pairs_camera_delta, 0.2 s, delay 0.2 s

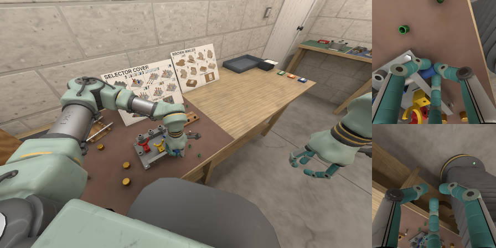R 380 134 403, 0 69 72, -69 53 -50, 23, tips 0 -20 147, 16 10 146, -16 9 146. L -40 137 590, 0 69 72, 57 59 -57, 11, tips 0 8 146, 16 -5 146, -15 -3 145. Base. Head 15 46. Camera 1378, 0 -69 -72

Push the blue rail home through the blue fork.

R: position x=-1 y=-1 z=+0 rotation rx=-0.1 ry=+0.1 rz=-0.1 grip=+1 thumb thumb_x=+0 thumb_y=-1 thumb_z=+0 index index_x=+0 index_y=+0 index_z=+0 middle middle_x=+0 middle_y=+0 middle_z=+0 | L: position x=-1 y=-1 z=+1 rotation rx=-0.1 ry=+0.0 rz=+0.0 grip=-11 thumb thumb_x=+0 thumb_y=-8 thumb_z=-4 index index_x=-14 index_y=+2 index_z=-6 middle middle_x=+14 middle_y=-1 middle_z=-5 | base forward=+0 left=+0 turn_left=+0.0
